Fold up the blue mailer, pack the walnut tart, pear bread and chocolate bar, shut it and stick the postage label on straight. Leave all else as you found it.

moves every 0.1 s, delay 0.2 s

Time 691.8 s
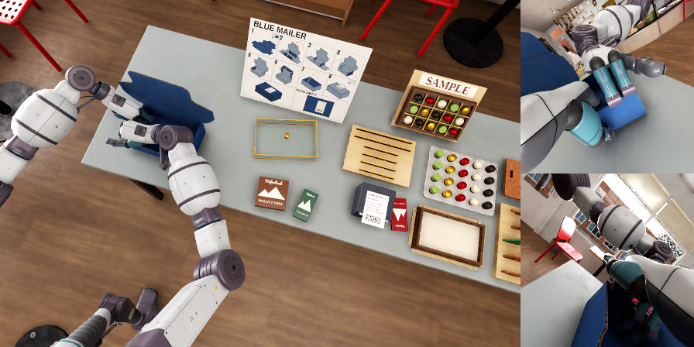C573 R387773371458586528416452523000t571623596i532562578m507562581e474741248 L395776383514599495406515532004t521454652i529430654m506429654e303729306

R501524500
Rm500500497
hold
Rm500500497
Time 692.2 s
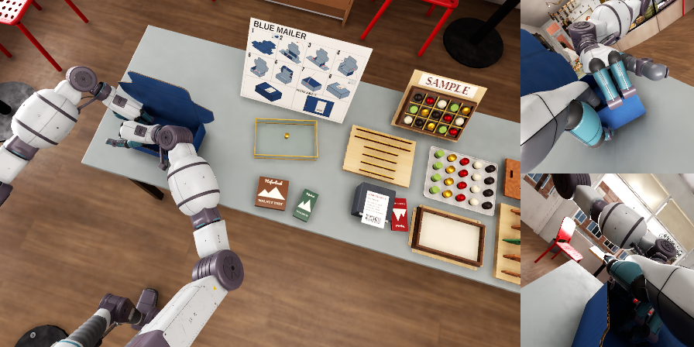C573 R387773371458587528416452523000t571623596i532562578m507562580e474741248 L395777383512599497406512532004t521453652i529430654m506428654e303728306

R502525499i501500497
R502519499 Lt502491497i501508497m500504498
R502509499 Lt501500500i500501500m500501500
R502498500m500500497 Lt500501500i500499500m500499500
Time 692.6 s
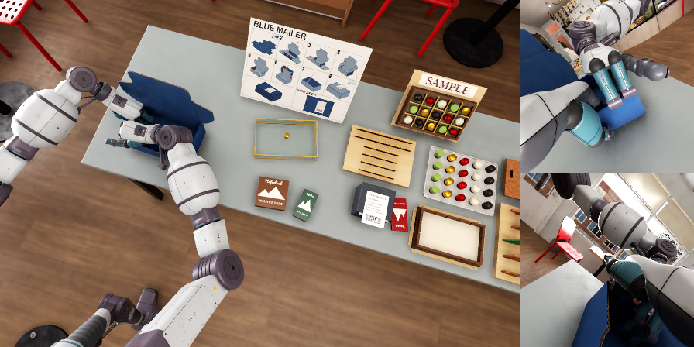C573 R387773370459587528415453524000t571623596i533561577m507561580e474740249 L395777383512599496406512532004t521453652i529430654m506428654e303728306

R501487500e507496500 L500498501
R504472499501501501500i500501497m500501497 Lt500501500i500499500m500499500
R511458495499502500500i500501497m500501497 Li500499500m500498500
R518454490497503499500m500501497 Lt500505500i500495500m500494500
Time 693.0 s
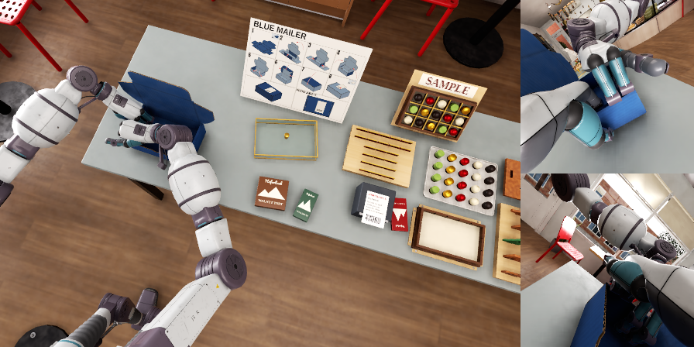C573 R388768370460587528415453524000t571623596i533560576m507560578e478739249 L395776384512599496406512532008t521456652i529428654m506427654e303729307

R522456488496503499500i500501497m500501497 L500500499500500501500t500511501i500490500m500491500
R526461487495503499500i500501497m500501497 Lt500514501i500488500m500489500
R532467486495503499500i500501497m500501497 L499500500500501501500t500514501i501487500m500489500
R539477483495503499500i500501497m500501497e532484485 L499500500i501491500m500491500
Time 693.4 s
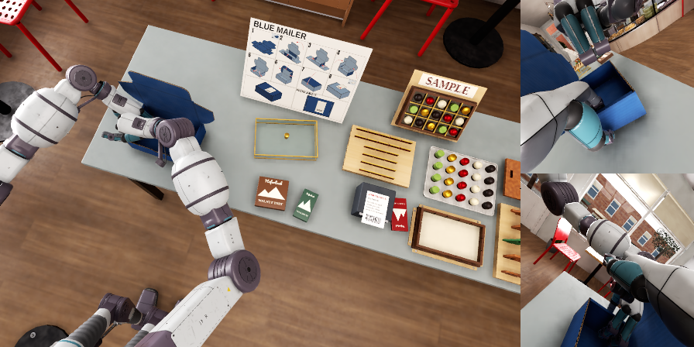C573 R397749366462589525416455530000t571623596i533559574m507559576e489732247 L395775384511599496406512532026t521465653i529419654m506418654e303728307

R543486481496503499500i500501497m500501497 L499499499
R546492481496503499500i500501497m500501497 L500499499500501501500t501503500
R546496480495503499500i500501497m500501497
R547497481495503499500m500501497 L500500500
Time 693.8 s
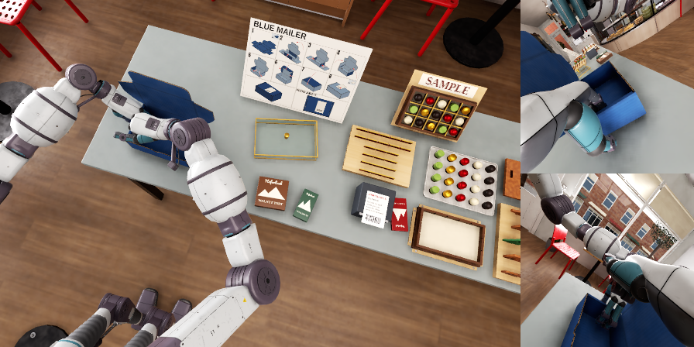C573 R417741357465591522417459538000t571623596i533558572m507558574e501727238 L394775383510599496406511534044t521474653i530410654m506409654e303727307

R546498481495503499500m500501497 L499501500
R536499486496502499500m500501497
R518499493m500501497
R504501499499500499500m500501497
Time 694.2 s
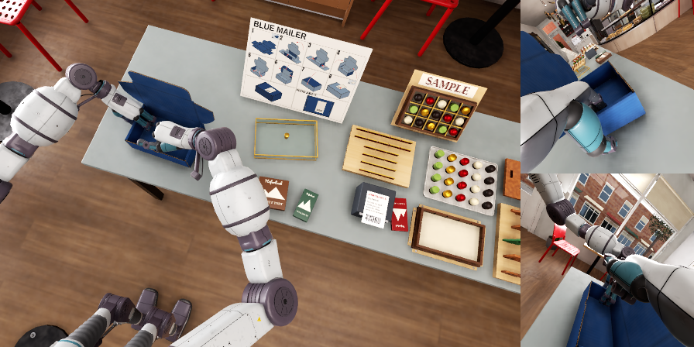C573 R434740349467593518418462543000t571623596i533557571m507557572e511723228 L394775383510599496406511534045t522475653i530410654m506409654e303727307

Rm500501497
Rm500501497
Rm501501497
Rm501501497
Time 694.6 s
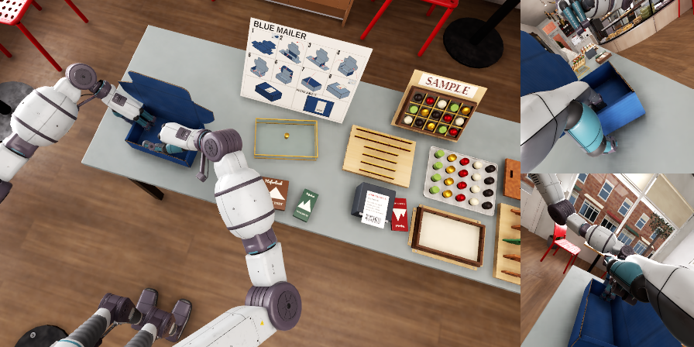C573 R434740350467593518418463543000t571623596i533557571m507556569e512723227 L394775384510599496406511534045t522475653i530410654m506409654e303727307

R501501499m500501497
Rm500501497
R500501500
hold
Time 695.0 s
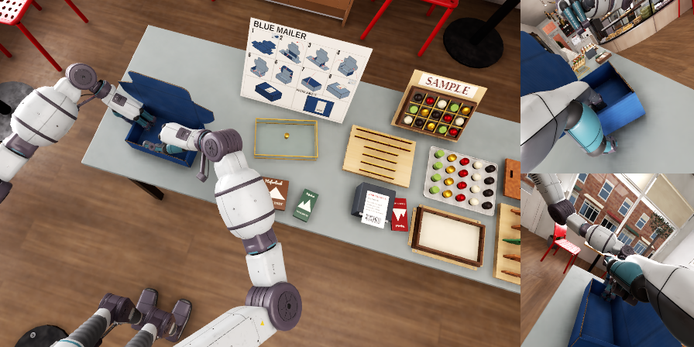C573 R434740349467593518418463543000t571623596i533557571m507555567e512723227 L394775383510599496406511534045t522475653i530410654m506409654e303727307

Rm500502499
Ri500500498m500502497
Rt510492505i499489508m500498501
Rt522460528i498486541m500492527
Rt507419550i497513575m499518573
Rt461389551i498569575m499566584
Rt432399530i499580544m498576559
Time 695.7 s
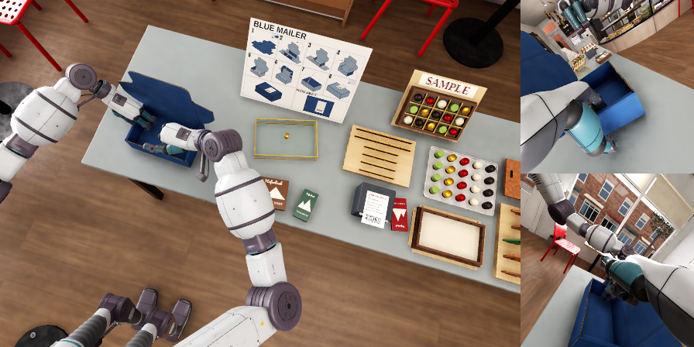C573 R434740349467593518418463543000t587603612i531541595m507547580e512723227 L394775383510599496406511534045t522475653i530410654m506409654e303727307

Rt447440509i500557510
Rt476474498i500523497m500520501
Rt489490497i500512497m500513500
Rt492494498m500510500
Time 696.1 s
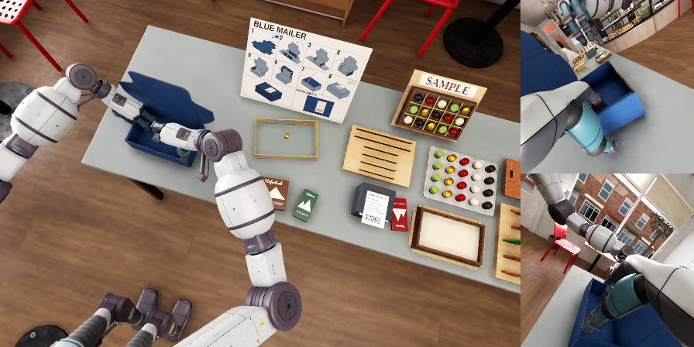C573 R434740349467593518418463543106t530494654i529620656m506619655e512723227 L394775383510599496406511534045t522475653i530410654m506409654e303727307

hold
R503500499 L500497500
R522500492499498497500 L500483500
R542500484498495495500e520483486 L500467500
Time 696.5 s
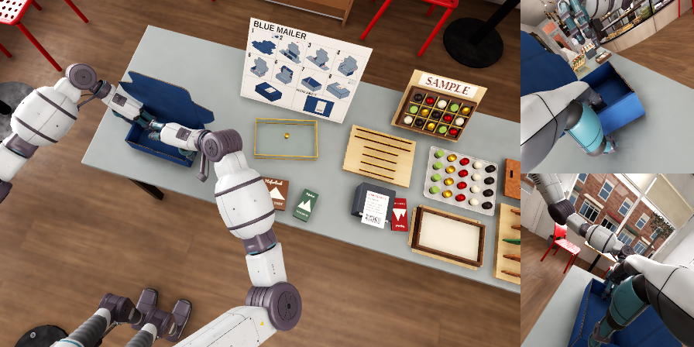C573 R434740349467593518418463543119t522486652i530630654m506630655e512723227 L394775383510599496406511534045t522475653i530410654m506409654e303727307

R554499479497494494500 L500458500
R555501478497494493500 L501459499
R554501479497494493500 L501459500
R554501480497494493500 L498459500500499500500e492487508
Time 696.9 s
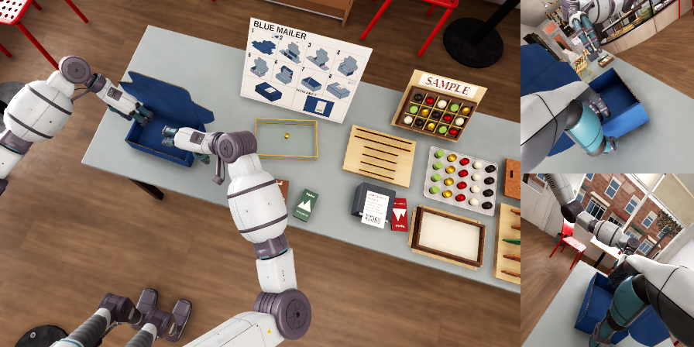C573 R454740341474596513412471538119t521486652i530630653m506630655e520716220 L394759383510599497406510534045t522475653i530410654m506409654e300723310

R554500480497494493500 L490463496500491499500e478494498
R554500480497494493500 L482468490500483497500e464504485
R553500479497494492500 L472480484500478496500
R553500479496494492500 L465490481500476496500
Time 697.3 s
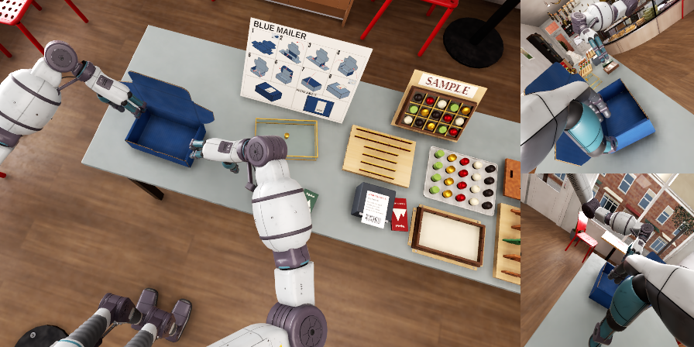C573 R474741333481598509408480532119t521486652i530630653m506630655e527708213 L392745382510599498404511526045t522475653i530410654m506409654e292721309

R554500479496494492500e513480489 L462498479501474495500
R554503480497494493500e512481489 L463500479501474495500
R552510480497494493500e509485490 L463500479501475496500
R548521482497495493500 L463500479501475496500
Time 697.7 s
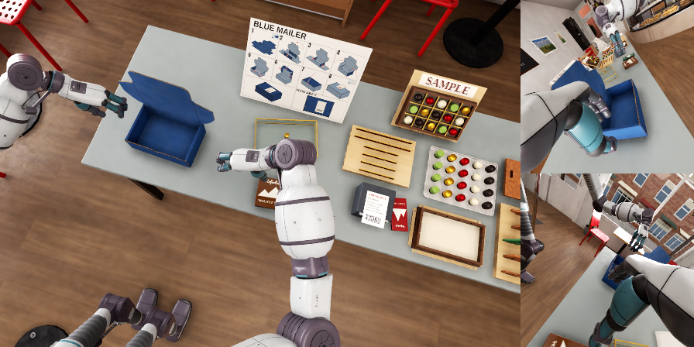C573 R500742323492600504403492524119t521486652i530630653m506630655e532701208 L376741374517598505402517486045t522475653i530410654m506409654e269727293

R536536487497496494500 L463501478501475496500
R524545491 L463502478500475496500
R511532496 L463500479501475496500e467504449
R504512498 L466500481501476497500
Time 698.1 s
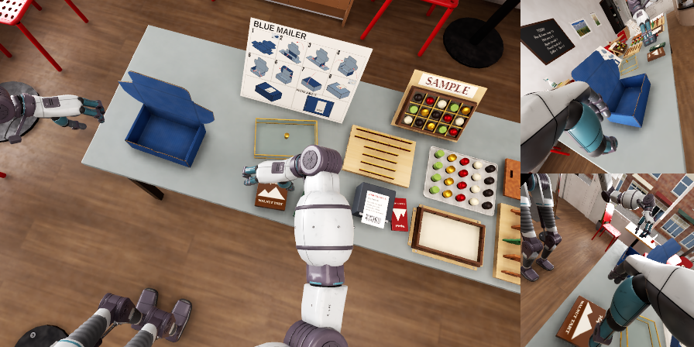C573 R515755316499600500402499518119t521486652i530630653m506630655e533701205 L360741366519597512415523452045t522475653i530410654m506409654e250727273

L479500487501485498500
L492500495
hold
R501502502
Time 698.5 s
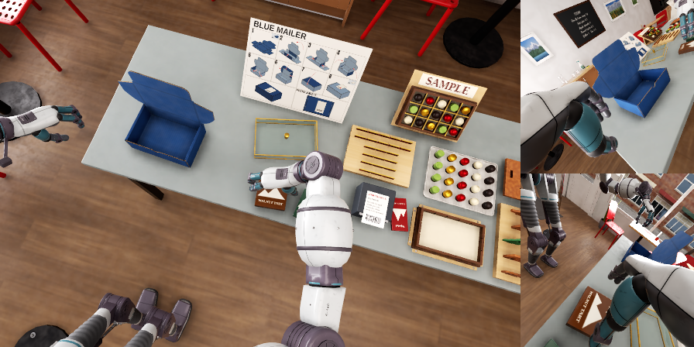C573 R516757316499600500402499519119t521486652i530630653m506630655e532702204 L351740361520596518429527435045t522475653i530410654m506409654e243729259

hold
hold
R499499499
R499499500
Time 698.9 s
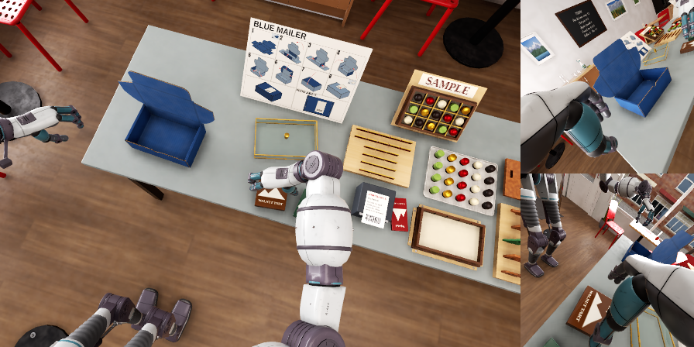C573 R516758316500600500402500519119t521486652i530630653m506630655e532702205 L351740361519597518429526435045t522475653i530410654m506409654e244729260

hold
hold
hold
hold
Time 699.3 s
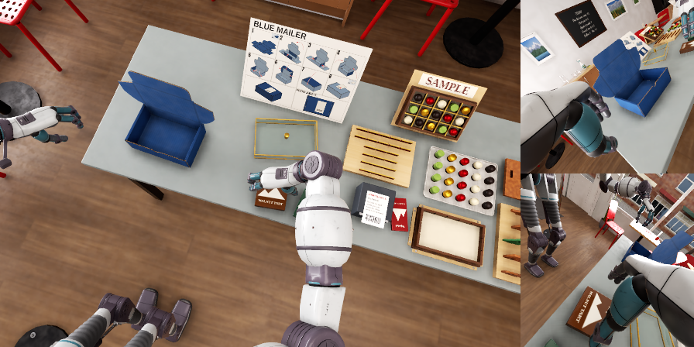C573 R516758316500600500402500519119t521486652i530630653m506630655e532702205 L351740361519597518429526435045t522475653i530410654m506409654e244729260

R500512500
R500525501
R500532502
R501530503
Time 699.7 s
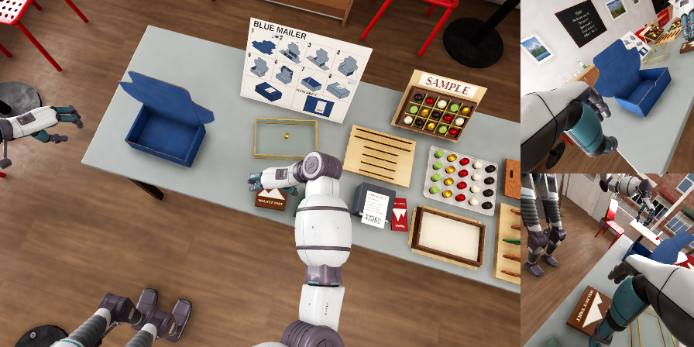C573 R516763316499600500402500518119t521486652i530630653m506630655e531704205 L351740361519597518429526435045t522475653i530410654m506409654e244729260

R501526501e496506503
R500521500
R501517500
R500518500
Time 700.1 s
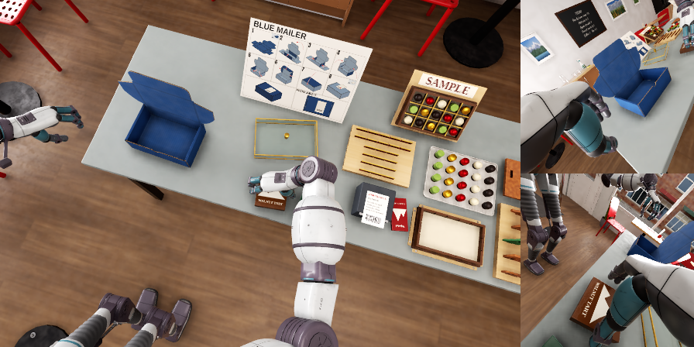C573 R517774317500600500402500518119t521486652i530630653m506630655e529707207 L351740361519597518429526435045t522475653i530410654m506409654e244729260

R500511500
hold
R500500500
hold
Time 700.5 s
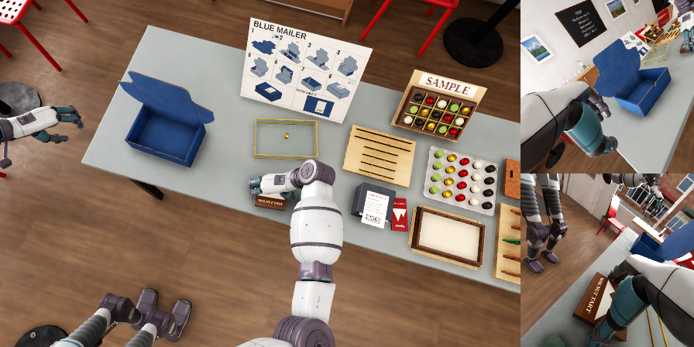C573 R516778317500600500402500518119t521486652i530630653m506630655e528709207 L351740361519597518429526435045t522475653i530410654m506409654e244729260

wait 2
Rt500503501i500494501m500497500
Rt500507502i500490501m500493500
Rt500510501i500488501m500490500
Rt500511501i501500500m500489500
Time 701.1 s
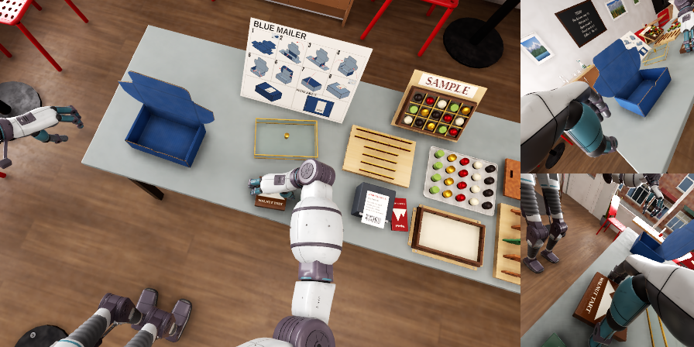C573 R516778317500600500402500518113t522490653i529622655m506625655e528709207 L351740361519597518429526435045t522475653i530410654m506409654e244729260

Rt500504501i500498501m500501500
Rt500513503i500490502m500500501
Rt500523504i499483502m500495501
Rt500526503i500483502m500493500
